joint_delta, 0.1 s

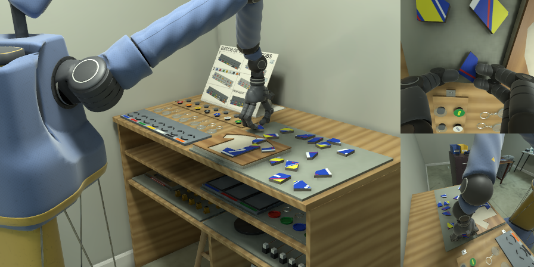R joints -50 138 21 97 -49 26 -16, 773 -500 886, -3 2 -100, -88 47 4, 28, tips 0 -27 158, 15 24 160, -15 24 160. Torso joints 629. Base. Camera -1139 -1144 1579, 85 40 -33, 41 -91 -7

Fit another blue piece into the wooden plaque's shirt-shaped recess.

R521498498508484506519485t500502499i500497500m500497499 B500500500
